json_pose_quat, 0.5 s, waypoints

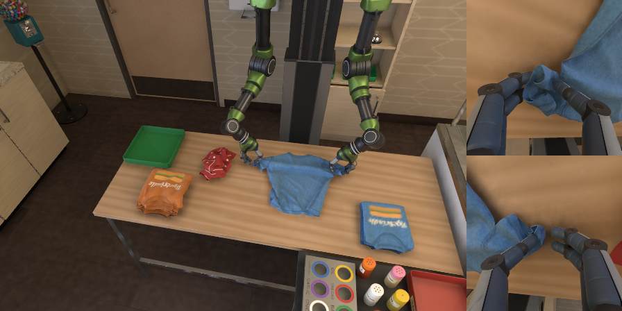R 352 -216 27, 0 16 -99, -4 -99 -16, 19, tips 0 -19 146, 12 18 147, -12 17 147. L 348 197 33, 0 -16 -99, 17 -97 16, 25, tips 0 22 146, 12 -20 146, -12 -20 147. Base. Camera 1380 -18 1190, -66 -19 -73, -22 97 -6
{"right": {"position": [0.352, -0.216, 0.027], "rotation": [0.080, -0.997, 0.017, 0.002], "gripper": 0.019, "thumb": [0.000, -0.019, 0.146], "index": [0.012, 0.018, 0.147], "middle": [-0.012, 0.017, 0.147]}, "left": {"position": [0.348, 0.197, 0.033], "rotation": [0.079, 0.993, 0.084, -0.006], "gripper": 0.025, "thumb": [0.000, 0.022, 0.146], "index": [0.012, -0.020, 0.146], "middle": [-0.012, -0.020, 0.147]}, "base": [0.000, 0.000, 0.000]}

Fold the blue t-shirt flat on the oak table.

{"right": {"position": [0.352, -0.234, 0.030], "rotation": [0.029, -0.999, 0.017, 0.000], "middle": [-0.012, 0.018, 0.147]}, "left": {"position": [0.340, 0.223, 0.033], "rotation": [0.026, 0.995, 0.099, -0.003], "gripper": 0.030, "thumb": [0.000, 0.024, 0.145], "index": [0.012, -0.022, 0.146], "middle": [-0.012, -0.022, 0.147]}}
